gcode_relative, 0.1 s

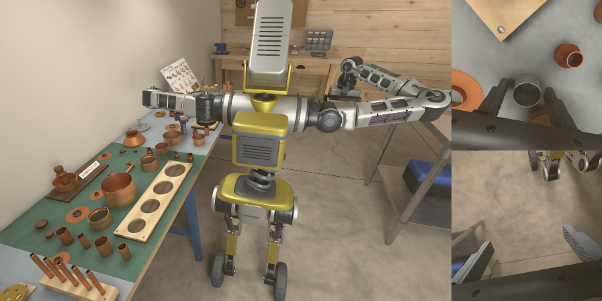R 262 -307 278, 0 0 -100, 0 100 0, 110. L 408 505 28, 0 0 -100, -80 -60 0, 58. Base. Camera -730 -48 720, 80 20 -57, 23 -97 -2

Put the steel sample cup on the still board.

G4 P0
